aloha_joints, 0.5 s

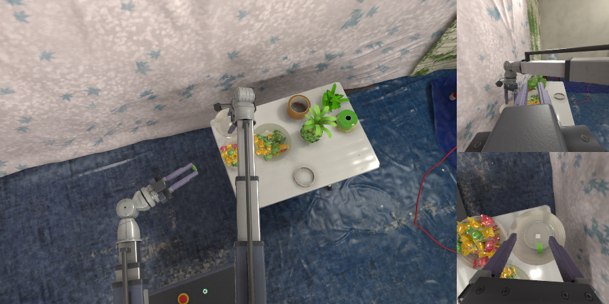R joints 18 183 183 11 -89 90, 798 -364 68, 8 18 -98, 95 -31 2, 69. L joints -11 28 47 90 -64 -90, 577 -153 301, 25 -97 0, -97 -25 0, 20. Torso joints 312. Camera 208 -150 1457, 32 -11 -94, -32 -95 0
[-0.196, 0.028, 0.047, 1.570, -1.117, -1.569, 0.26, 0.314, 0.183, 0.183, 0.200, -1.550, 1.566, 0.86, 0.312]

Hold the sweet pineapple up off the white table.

[-0.197, 0.028, 0.047, 1.565, -1.116, -1.567, 0.18, 0.313, 0.183, 0.183, 0.198, -1.551, 1.568, 1.00, 0.320]
